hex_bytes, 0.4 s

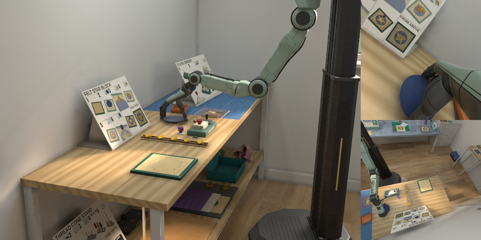R -36 723 2458, 0 100 -2, -94 1 35, 115, tips 19 -15 146, 27 127 148, 5 128 149, -16 128 145. Base. Camera 746, 0 29 96, 100 0 0

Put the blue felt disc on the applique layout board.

8008008008008008000F07FE7E17FA8007FE8008008377F78017CA7FF800800800
